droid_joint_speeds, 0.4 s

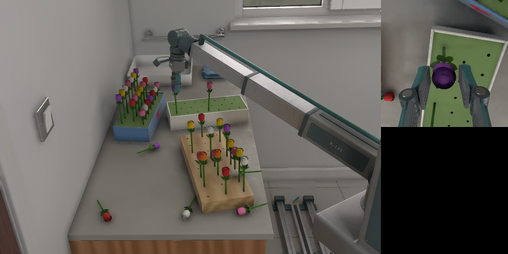R joints -14 103 251 273 5 -100 115, 984 259 201, 3 10 -99, 99 -17 1, 34. Torso joints 687. Base. Camera -567 1048 983, 76 -42 -49, -50 -87 -3

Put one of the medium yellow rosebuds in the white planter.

[0.00, 0.06, 0.005, 0.005, 0.00, -0.06, 0.00, 0.65, 0.000, 0.000, 0.000, 0.000]
